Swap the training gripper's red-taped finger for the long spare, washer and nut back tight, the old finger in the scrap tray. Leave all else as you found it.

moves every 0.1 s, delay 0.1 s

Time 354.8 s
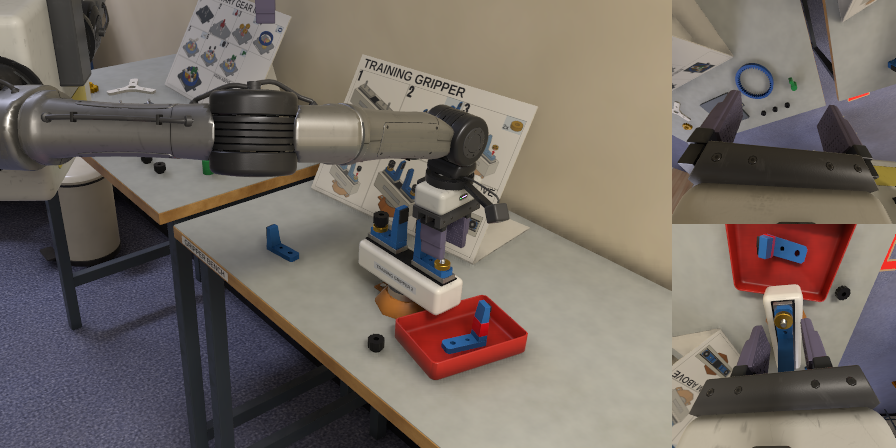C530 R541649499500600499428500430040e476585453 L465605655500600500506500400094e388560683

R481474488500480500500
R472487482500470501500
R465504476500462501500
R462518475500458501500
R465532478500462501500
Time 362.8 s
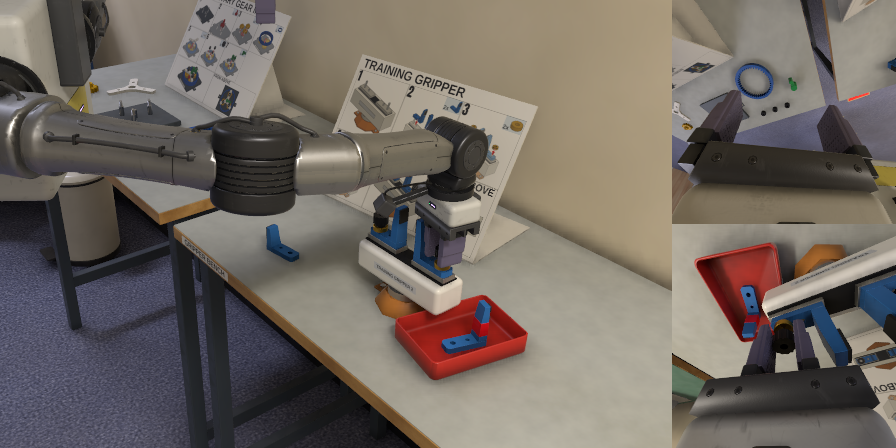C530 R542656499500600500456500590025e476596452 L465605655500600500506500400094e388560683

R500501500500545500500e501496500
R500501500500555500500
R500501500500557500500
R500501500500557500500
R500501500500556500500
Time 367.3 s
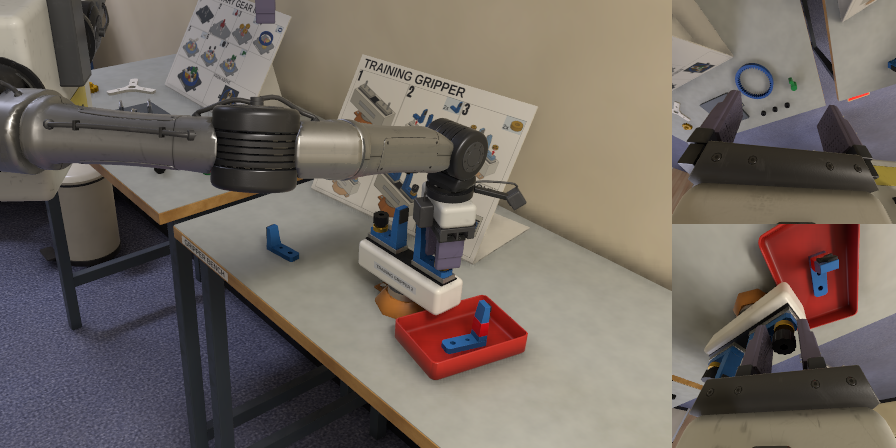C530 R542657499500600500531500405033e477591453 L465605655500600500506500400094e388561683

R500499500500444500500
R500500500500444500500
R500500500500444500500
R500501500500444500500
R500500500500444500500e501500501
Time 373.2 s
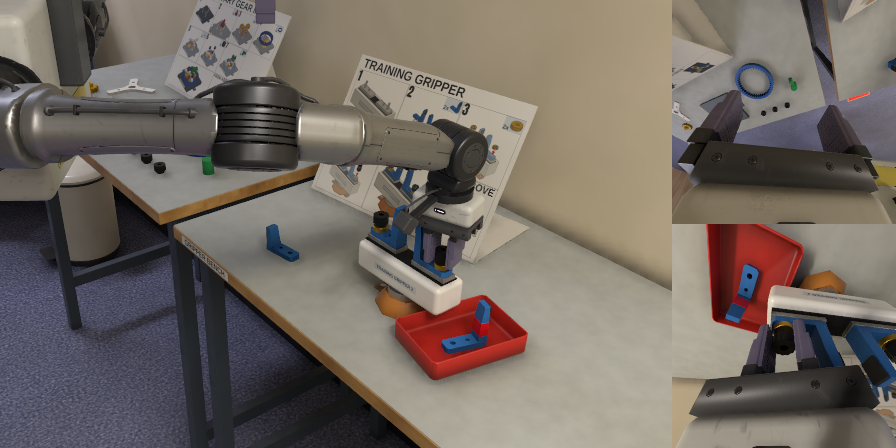C530 R542657499500600500417500556029e477586456 L465605655500600500506500400094e388560683

hold
R500500500500496500500
R500500500500477500500
R500500500500456500500
R500500500500446500500
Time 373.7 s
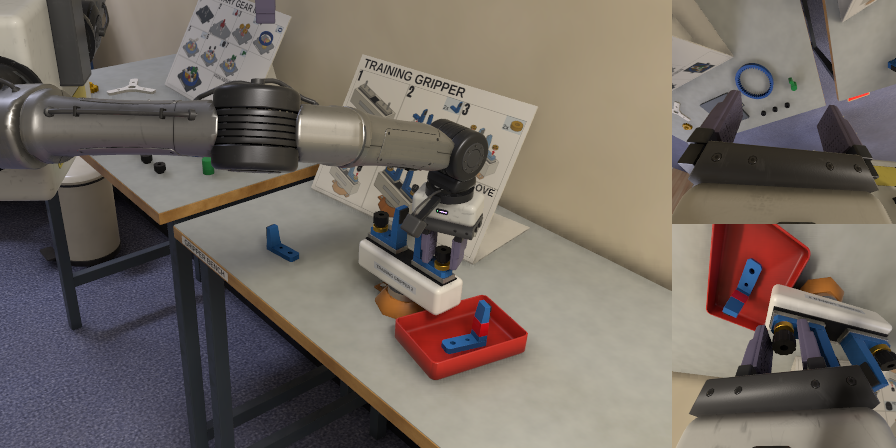C530 R542657499500600500407500536033e477586455 L465605655500600500506500400094e388560683

R500500500500444500500
R500500500500444500500
R500500500500444500500e500503499
R500500500500444500500
R500500500500444500500
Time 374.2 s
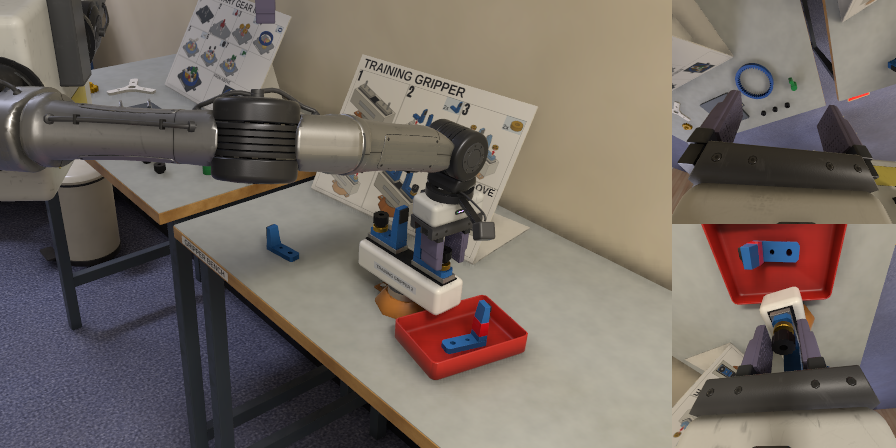C530 R542657499500600500421500439033e477589454 L465605655500600500506500400094e388561683

R500500500500444500500
R500500500500444500500
R500500500500444500500
R500500500500444500500
R500500500500444500500e499499499
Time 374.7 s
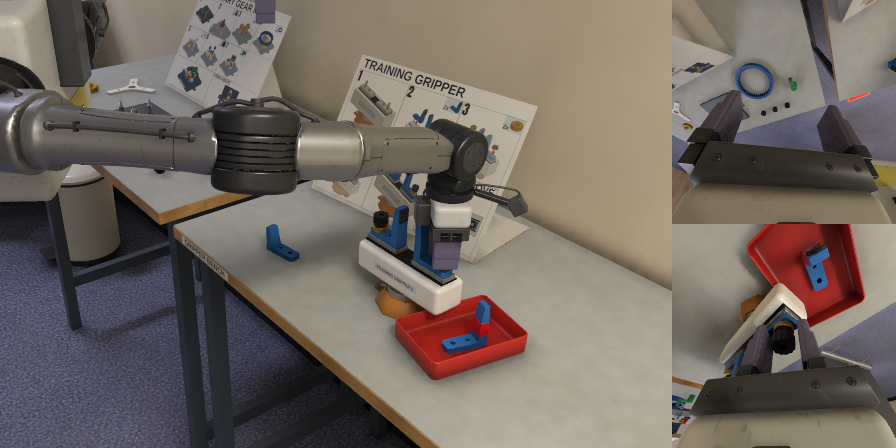C530 R542657499500600500511500401033e477591453 L465605655500600500506500400094e388561683

R500500500500444500500
R500500500500444500500
R500501500500444500500
R500500500500444500500
R500500500500444500500
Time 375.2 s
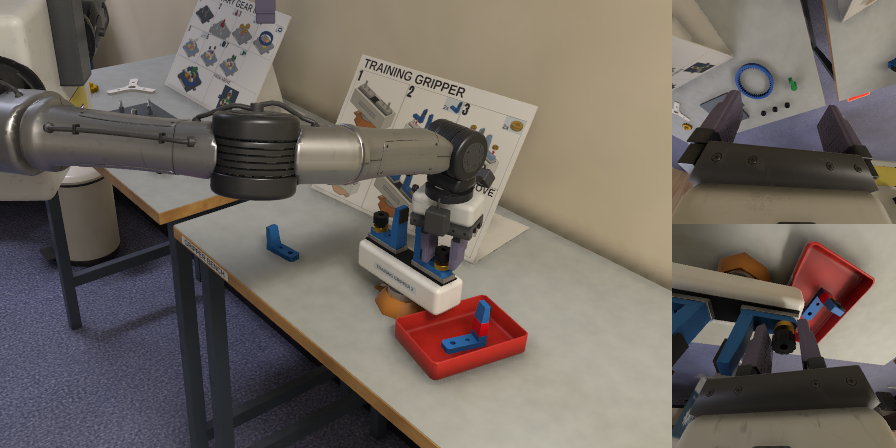C530 R542657499500600500591500458033e477592453 L465605655500600500506500400094e388560683

R500500500500444500500
R500500500500444500500
R500500500500444500500
R500500500500444500500
R500500500500444500500
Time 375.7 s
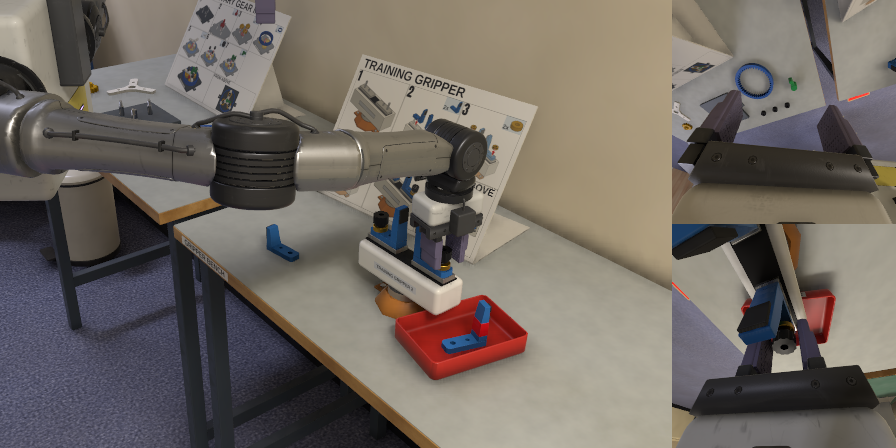C530 R542657499500600500583500556033e476595452 L465605655500600500506500400094e388560683

R500500500500444500500e500500500
R500500500500443500500
R500500500499444500500
R500501500499444500500
R500500500500447500500
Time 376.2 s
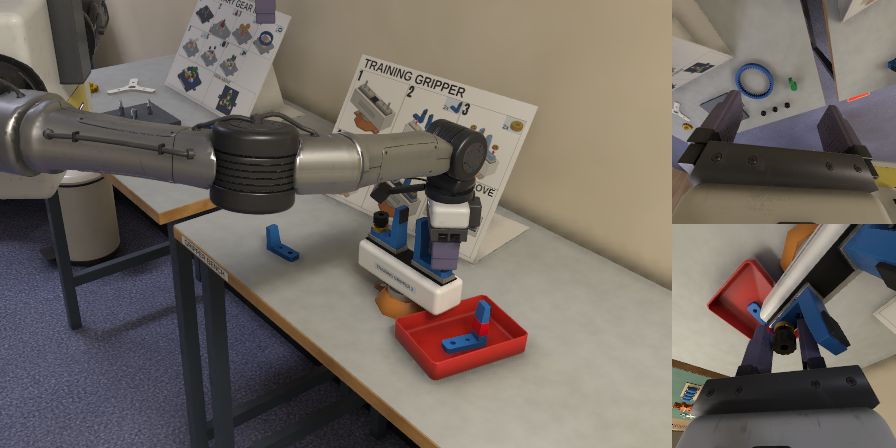C530 R542657499500600500495500600033e476596452 L465605655500600500506500400094e388560683

R500500500500467500500
R500500500500488500500
hold
R500500500500500500487
hold
hold
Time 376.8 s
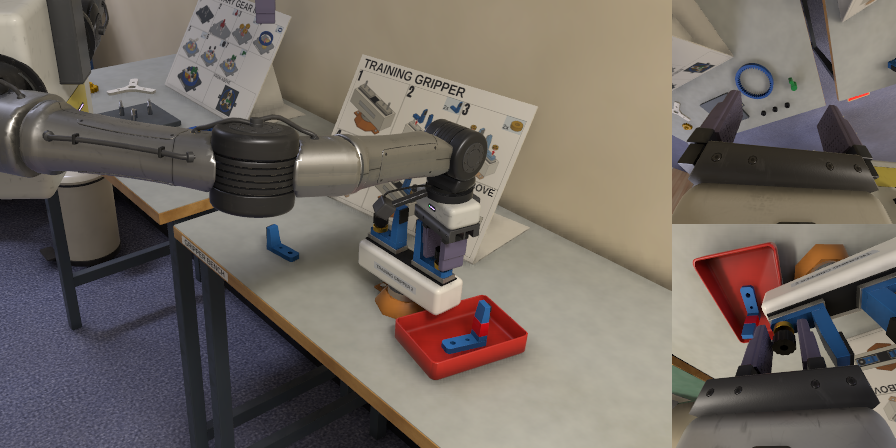C530 R542657499500600500456500590033e476596452 L465605655500600500506500400094e388560683

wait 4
R500500500500500500492
hold
hold
R500500500500523500500
R500500500500546500500
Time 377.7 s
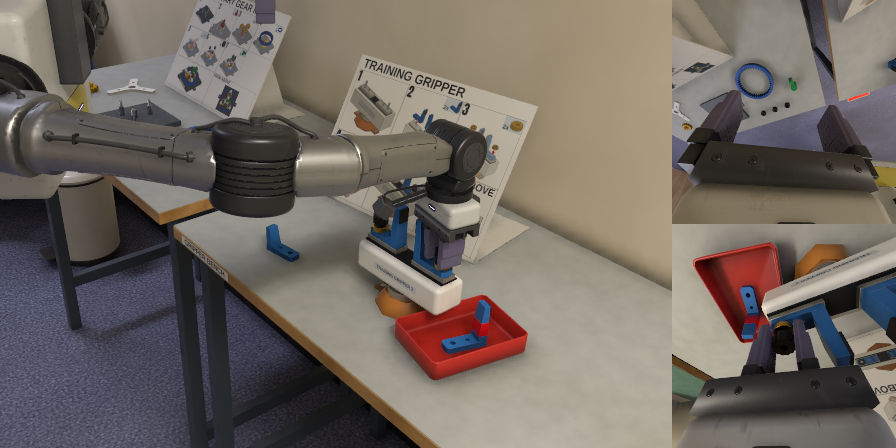C530 R542657499500600500459500591024e476596452 L465605655500600500506500400094e388560683

R500500500500555500500e501496501
R500500500500556500500
R500500500500556500500
R500500500500556500500
R500500499500556500500
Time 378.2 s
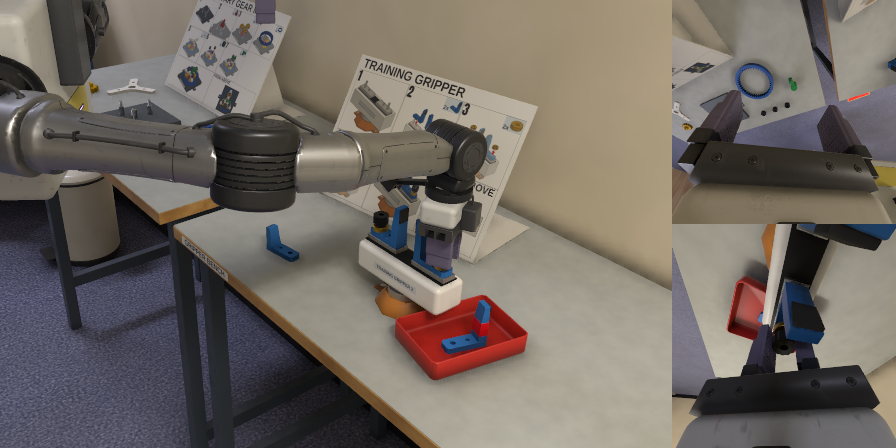C530 R542657499500600500555500584024e476595452 L465605655500600500506500400094e388560683

R500500499501556500500e500495500 Le500501500
R500500499500556500500
R500500499500556500500
R500500499500556500500
R500500499500556500500
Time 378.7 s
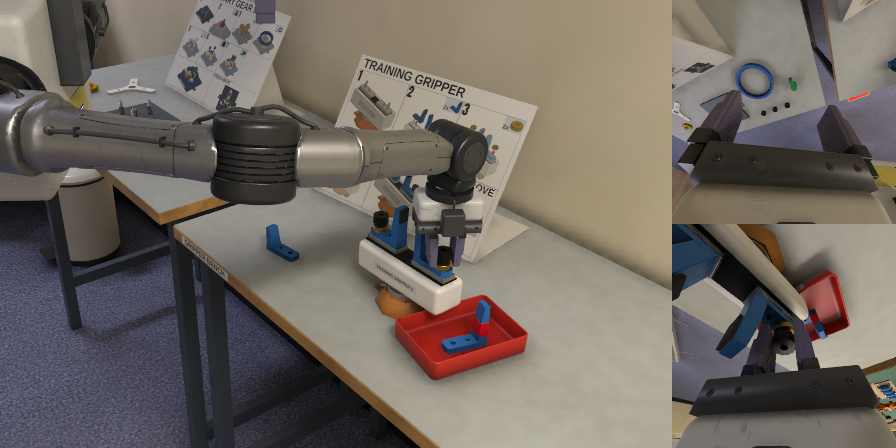C530 R542657499500600500600500497024e477594453 L465605655500600500506500400094e388561683

R500500499500557500500
R500500499500557500500
R499500499500556500500
R499500499500556500500e500493501
R499500499500556500500
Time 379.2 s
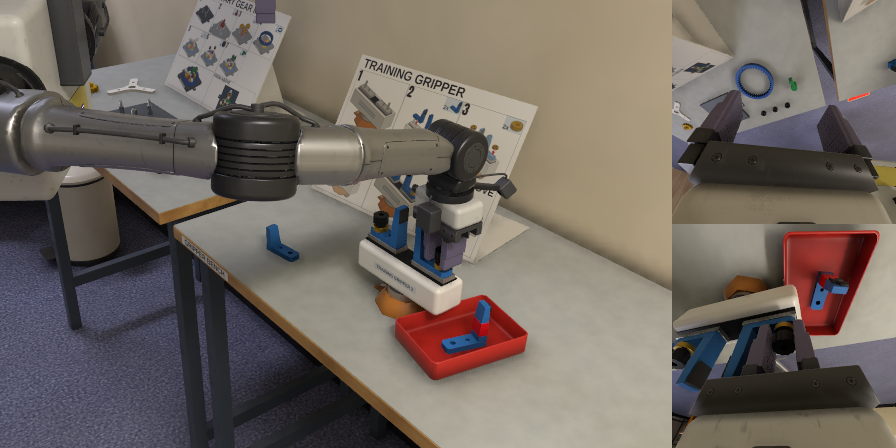C530 R542657499500600500548500412024e477593453 L465605655500600500506500400094e388561683

R499500499500556500500
R499500500500556500500
R499500500500556500500
R499500500500556500500
R499500500500556500500
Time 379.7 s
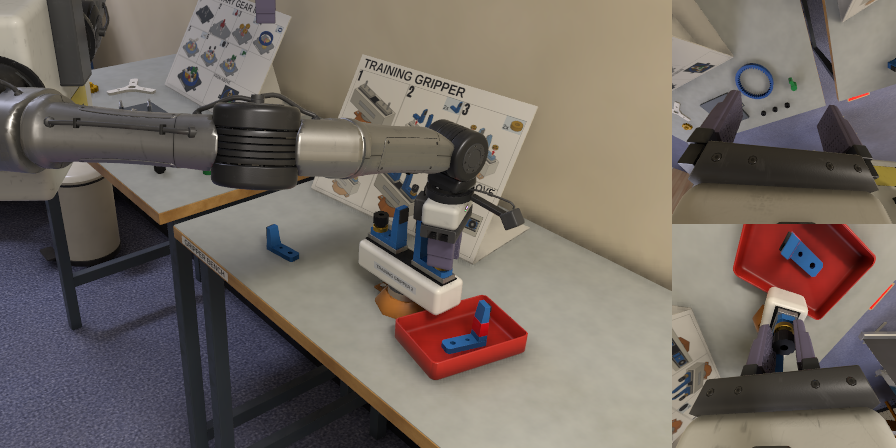C530 R542657499500600500450500413024e477590454 L465605655500600500506500400094e388561683

R499500500500556500500
R499500500500556500500e500494502
R499500500500556500500
R499500500500556500500
R500500500500556500500
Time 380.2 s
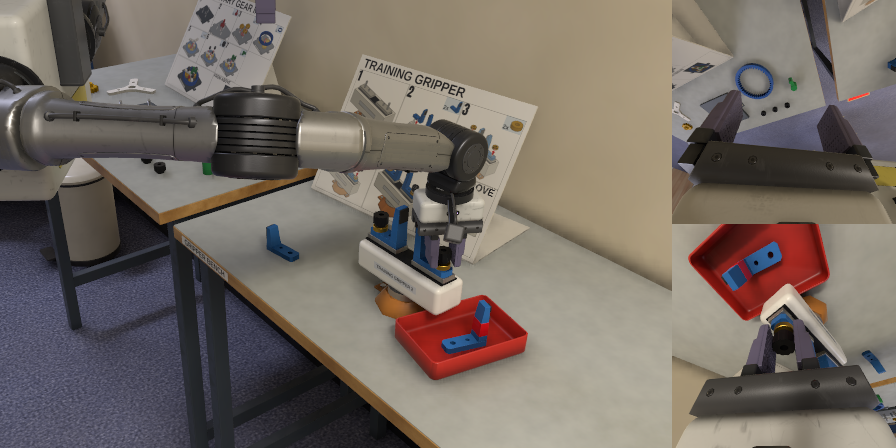C530 R542657499500600500400500498024e477588455 L465605655500600500506500400094e388560683

R500500500500553500510
R500500500500534500508
R500500500500513500500
hold
hold
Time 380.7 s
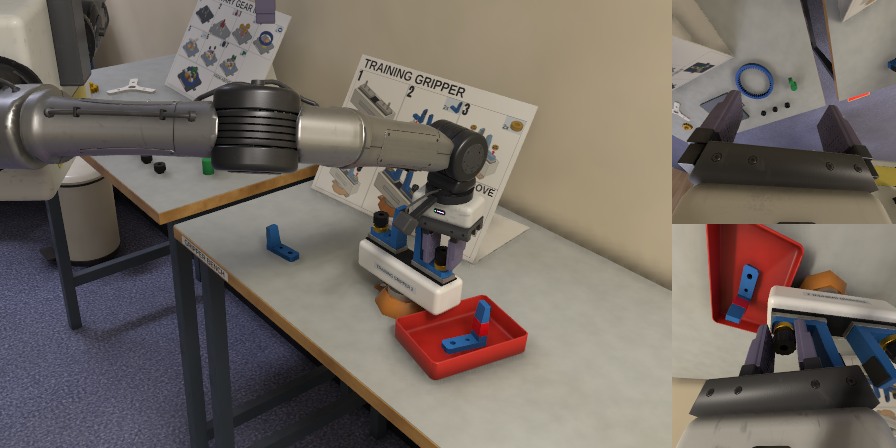C530 R542657499500600500417500556032e477586455 L465605655500600500506500400094e388560683

hold
R500500500500496500500
R500500500500477500500e500500500
R500500500500456500500
R500500500500446500500
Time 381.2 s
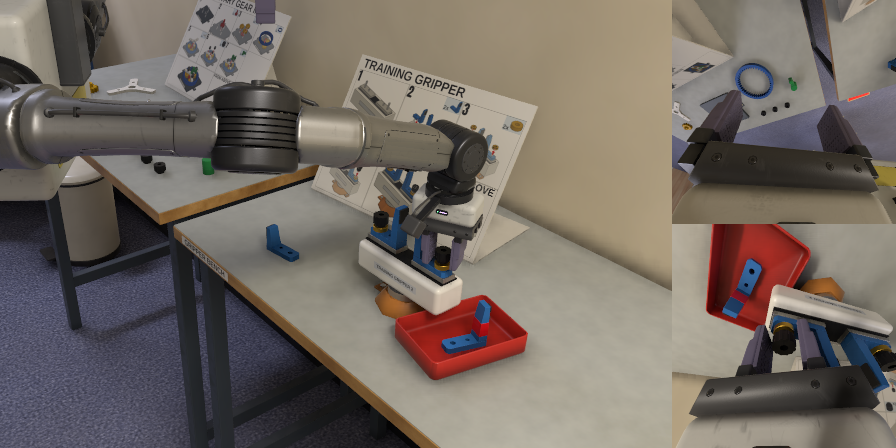C530 R542657499500600500407500536032e477587455 L465605655500600500506500400094e388560683

R500500500500444500500
R500500500500444500500
R500500500500444500500
R500500500500444500500
R500500500500444500500
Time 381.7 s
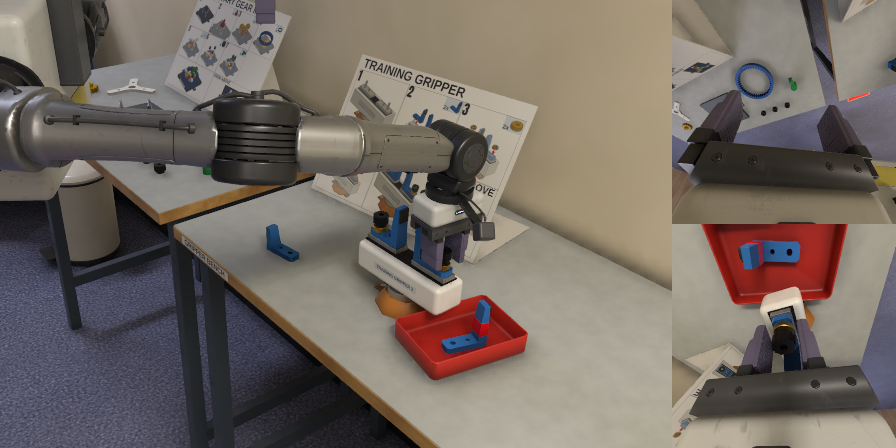C530 R542657499500600500421500439032e477589454 L465605655500600500506500400094e388560683

R500500500500444500500e499500499
R500500500500444500500
R500500500500444500500
R500501500500444500500
R500500500500444500500
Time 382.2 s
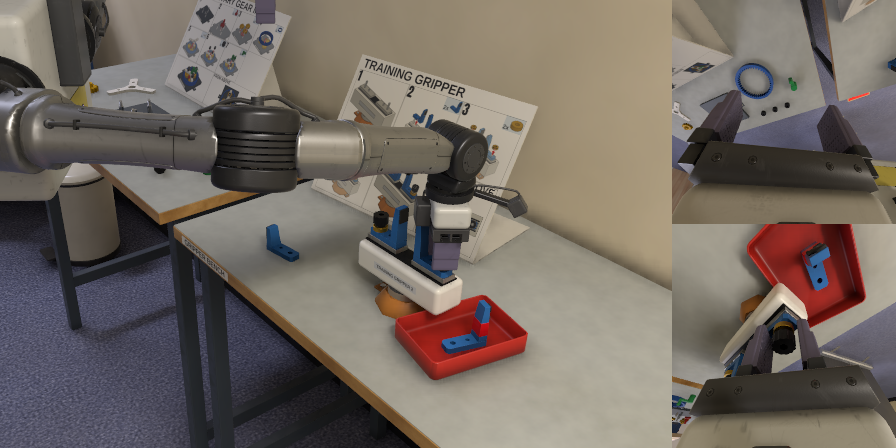C530 R542657499500600500511500401032e477591453 L465605655500600500506500400094e388561683

R500499500500444500500
R500500500500444500500
R500501500500443500500
R500501500500444500500
R500500500500444500500
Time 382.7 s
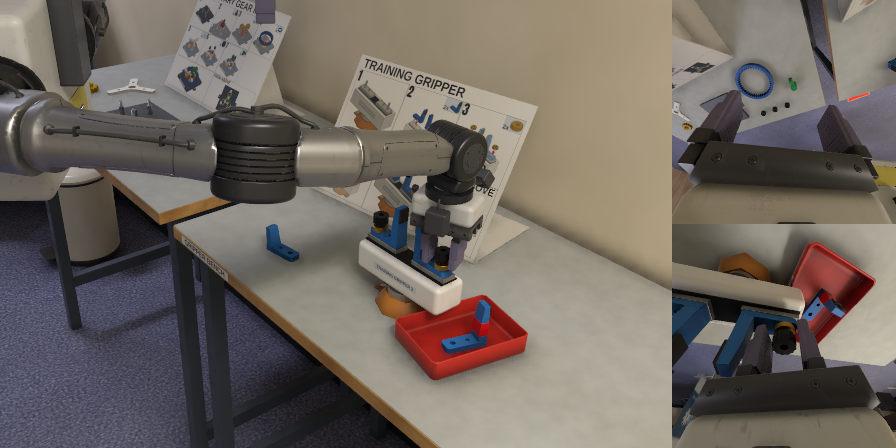C530 R542657499500600500591500459032e477593453 L465605655500600500506500400094e388561683

R500499500500444500500
R500500500500444500500e500500500
R500500500500444500500
R500500500500444500500
R500500500500444500500
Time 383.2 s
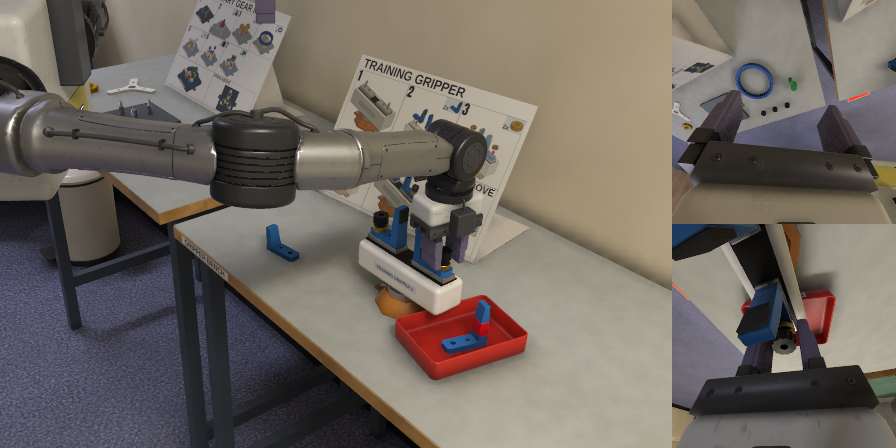C530 R542657499500600500583500556032e476594452 L465605655500600500506500400094e388560683

R500500500500443500500
R500500500500443500500
R500500500500444500500
R500500500499444500500
R500500500499448500500
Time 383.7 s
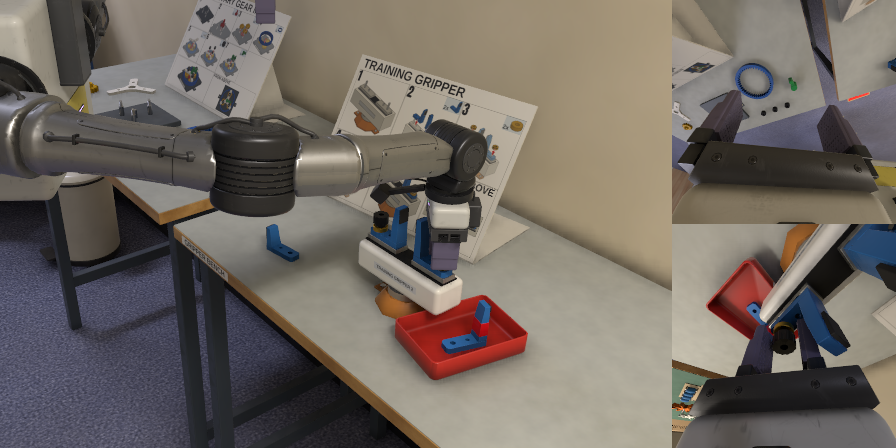C530 R542657499500600500494500600032e476596452 L465605655500600500506500400094e388560683

R500500500500467500500
hold
R500500500500498500500
R500500500500500500487
hold
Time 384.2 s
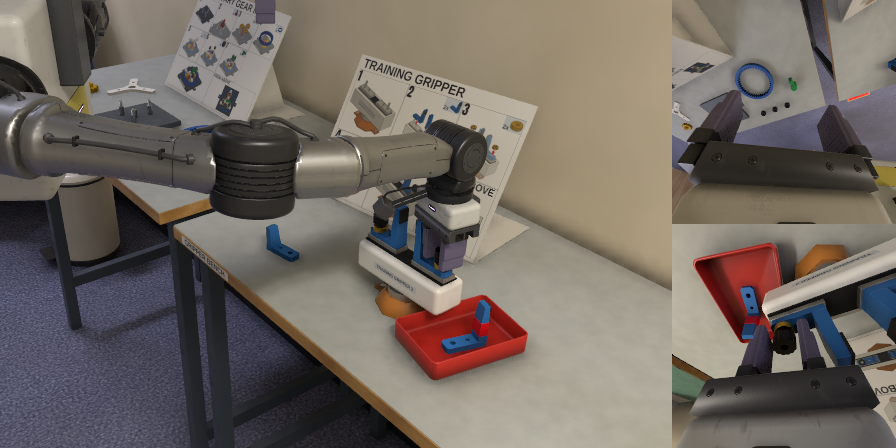C530 R542657499500600500456500590032e476597452 L465605655500600500506500400094e388560683

R500500500
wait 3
R500500500500500500492
hold
hold
R500500500500523500500e501495501
R500500500500545500500
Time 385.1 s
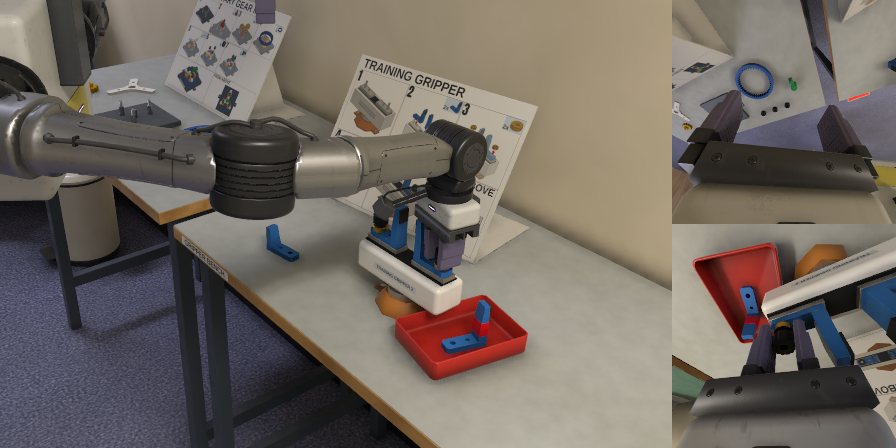C530 R542657499500600500456500590025e476597452 L465605655500600500506500400094e388560683

R500500500500555500500
R500500500500556500500
R500500500500556500500
R500500500500556500500
R500500499500556500500
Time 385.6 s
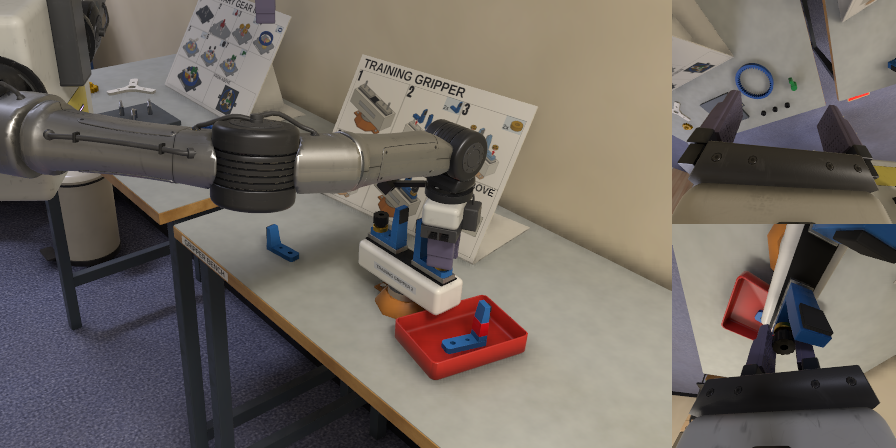C530 R542657499500600500546500589025e476595452 L465605655500600500506500400094e388561683

R500500499500556500500e500496501
R500500499500557500500
R500500499500557500500
R500500499500556500500
R500500499500556500500
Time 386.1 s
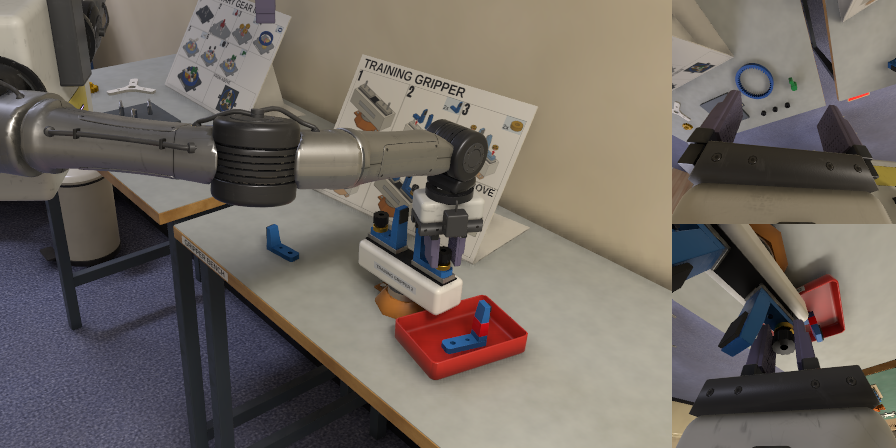C530 R542657499500600500600500506025e477594453 L465605655500600500506500400094e388561683

R500500499500556500500
R499500499500556499500e500493500
R499500499500556499500
R499500499500556500500
R499500499500556500500
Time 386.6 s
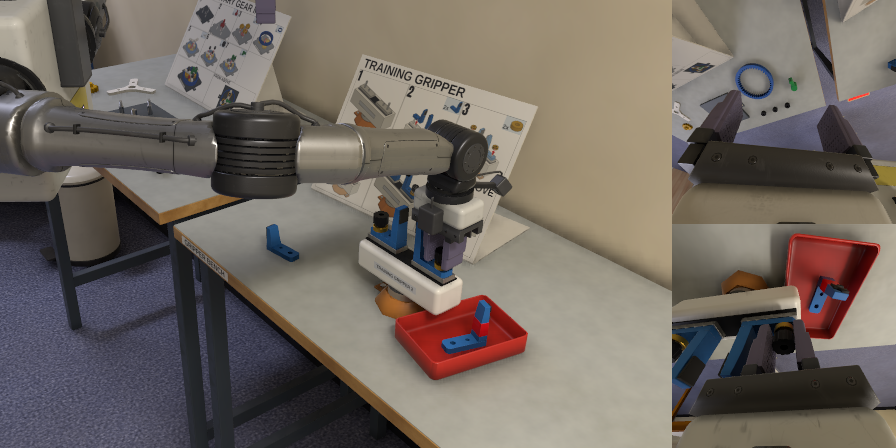C530 R542657499500600500557500418025e477592453 L465605655500600500506500400094e388561683

R499500499500557500500
R499500500500557500500
R499500500500556500500
R499500500500556500500
R499500500500556500500e499493501
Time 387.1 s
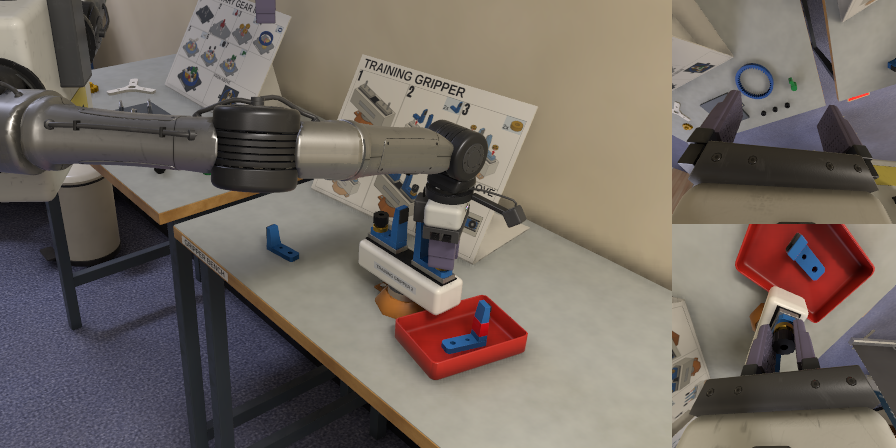C530 R542657499500600500459500409025e477591454 L465605655500600500506500400094e388561683

R499500500501556500500
R499500500501556500500
R499500500500556500500
R500500500500556500500
R500500500500556500500
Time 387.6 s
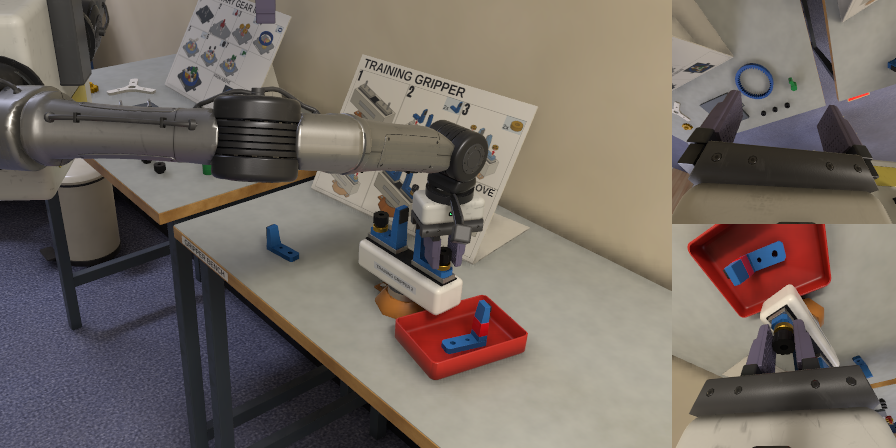C530 R542657499500600500401500488025e477588455 L465605655500600500506500400094e388560683

R500500500500552500510e500492504
R500500500500533500508
R500500500500513500500
hold
R500500500500496500500
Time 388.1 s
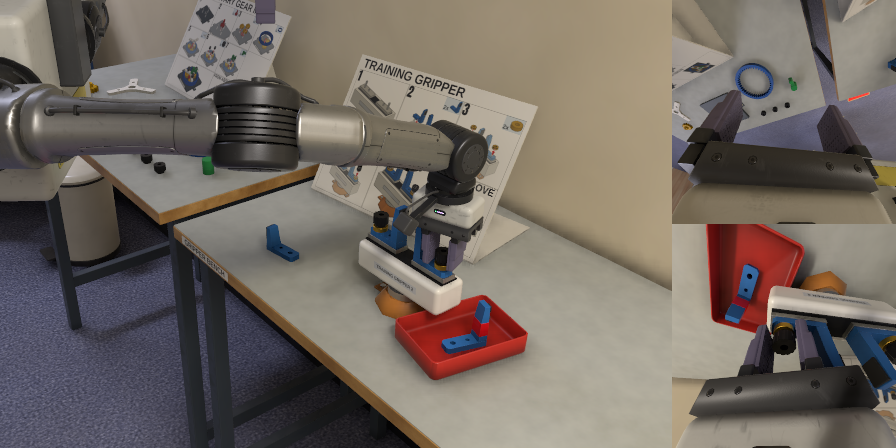C530 R542657499500600500417500556033e477586456 L465605655500600500506500400094e388561683

R500500500500476500500
R500500500500456500500
R500500500500445500500
R500500500500443500500
R500500500500443500500
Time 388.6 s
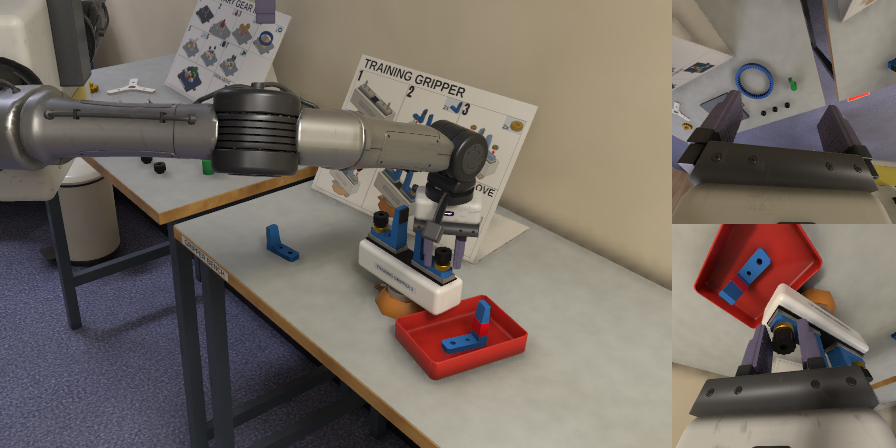C530 R542657499500600500400500505033e477588455 L465605655500600500506500400094e388561683

R500500500500443500500
R500500500500443500500
R500500500500443500500
R500501500500443500500
R500501500500443500500
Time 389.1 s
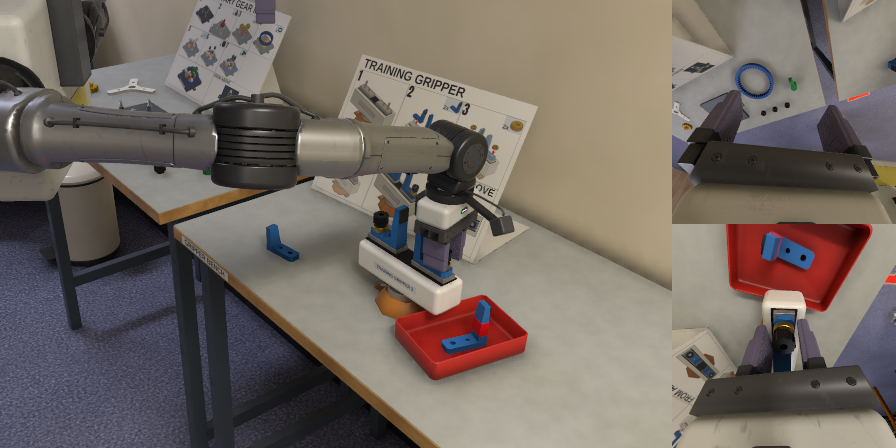C530 R542657499500600500445500416033e477591454 L465605655500600500506500400094e388561683

R500500500500443500500e500500500
R500499500500444500500
R500499501500444500500
R500500500500443500500
R500501500500443500500
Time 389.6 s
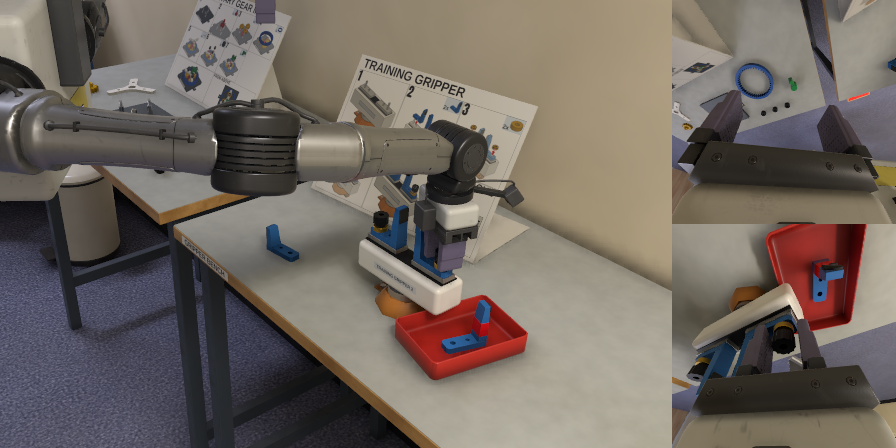C530 R542657499500600500544500410033e477592453 L465605655500600500506500400094e388561683

R500501500500443500500
R500500500500443500500
R500500500500443500500
R500500500500443500500
R500500500500443500500
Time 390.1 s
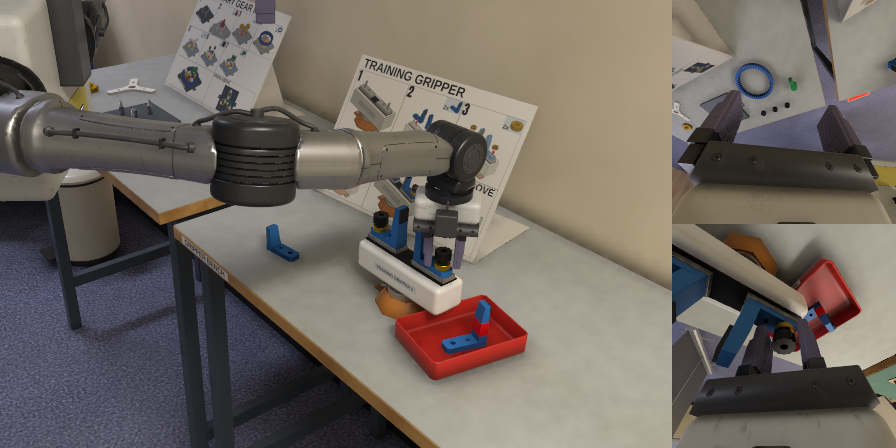C530 R542657499500600500600500493033e476594452 L465605655500600500506500400094e388561683

R500500500500443500500
R500500499500447500500e500500499
R500500500500466500500
hold
hold
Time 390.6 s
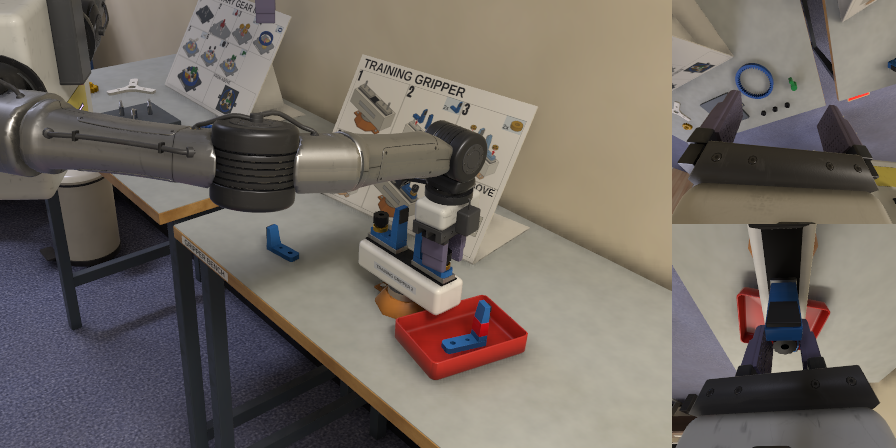C530 R542657499500600500567500575033e476595452 L465605655500600500506500400094e388560683

R500500500500500500481
hold
hold
hold
hold
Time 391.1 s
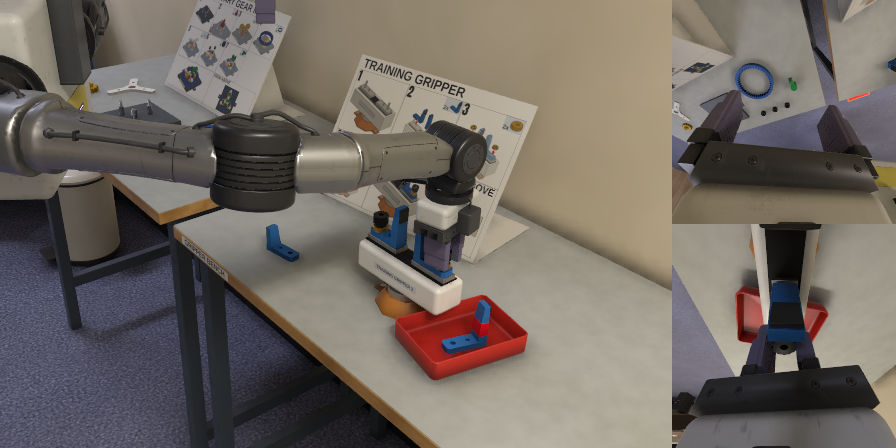C530 R542657499500600500565500576025e476595452 L465605655500600500506500400094e388560683

hold
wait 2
R500500500500521500500
R500500500500543500500
R500500500500552500500
R500500500500552500500
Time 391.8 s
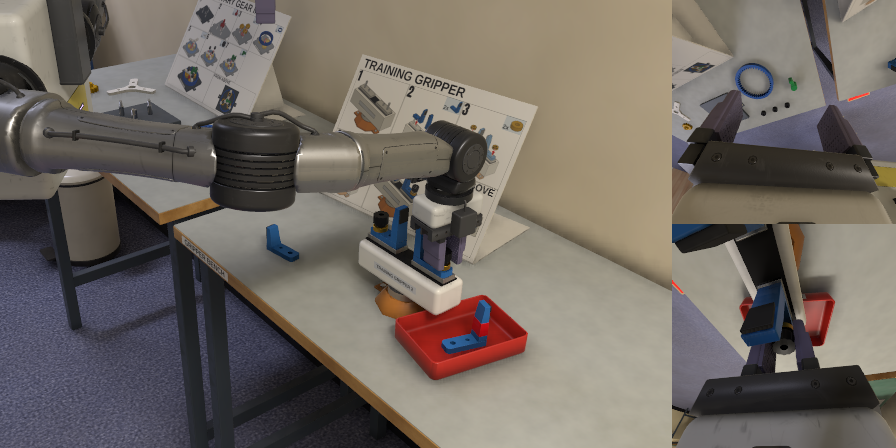C530 R542657499500600500589500545024e476595452 L465605655500600500506500400094e388560683

R500500500500552500500e500495501 Le500500499
R500500500500552500500
R500500500500552500500
R500500500500552500500
R500500500500552500500
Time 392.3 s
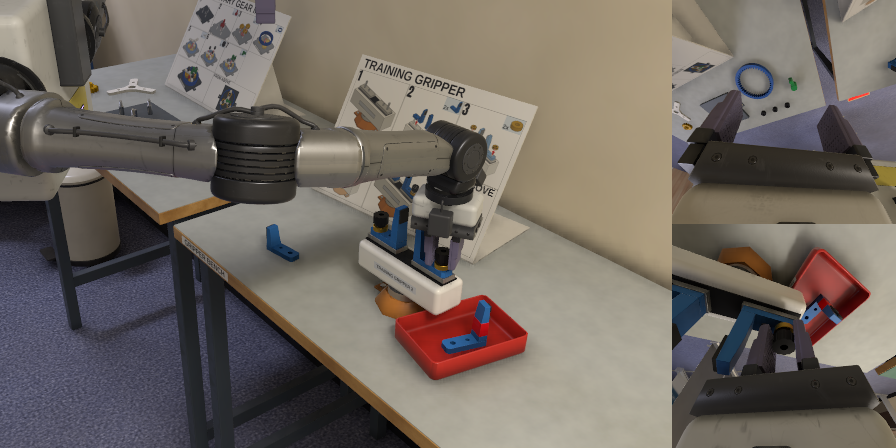C530 R542657499500600500588500453024e477593453 L465605655500600500506500400094e388560683

R500500500501553500500
R500500500501553500500
R500500500500552500500e499494501
R500500500500552500500
R500500500500498500500
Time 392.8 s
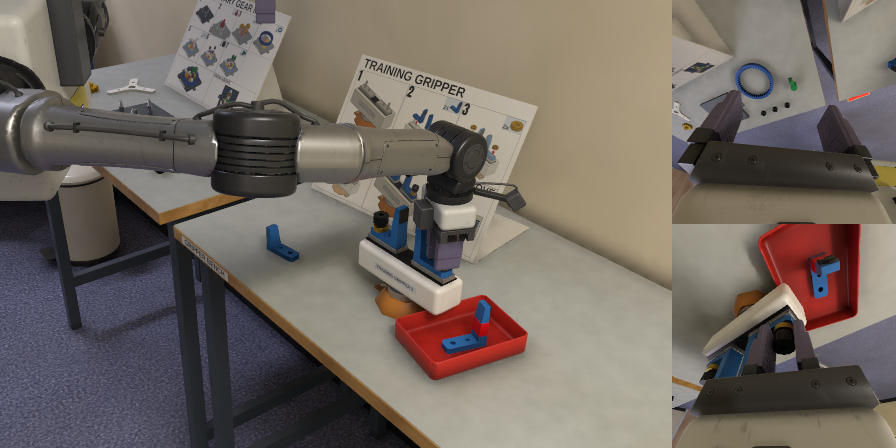C530 R542657499500600500513500401024e477592453 L465605655500600500506500400094e388560683

hold
hold
hold
hold
R500500500500511500500
R500500500500523500500
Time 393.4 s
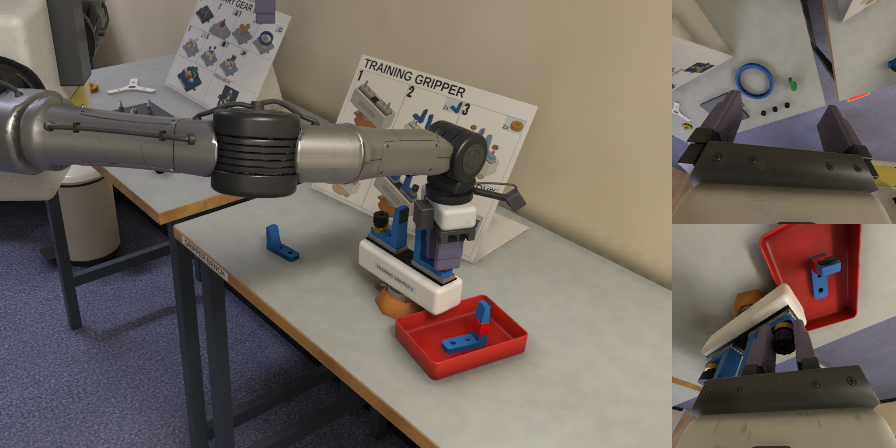C530 R542657499500600500523500403024e477592453 L465605655500600500506500400094e388560683

R500500500500529500500
R500500500500529500500
R500500500500529500500
R500500500500530500500
R500500500500530500500
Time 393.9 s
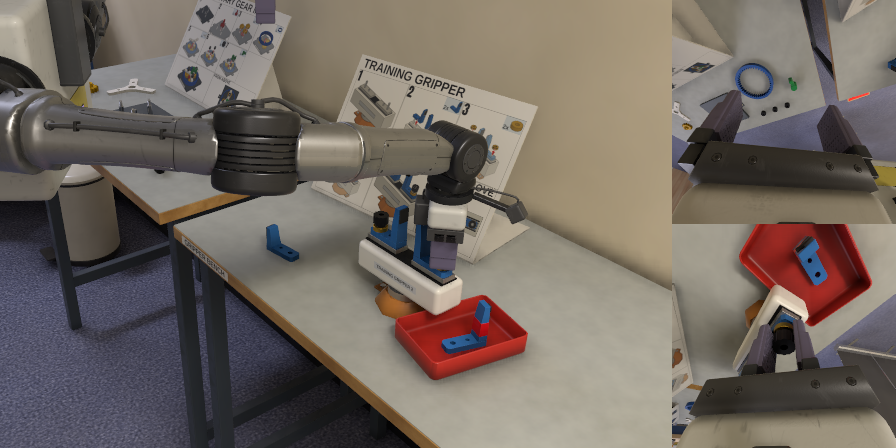C530 R542657499500600500478500402024e477592453 L465605655500600500506500400094e388560683

R500500500500530500500
R500500500500530500500
R500500500500530500500
R500500500500530500500
R500500500500531500500
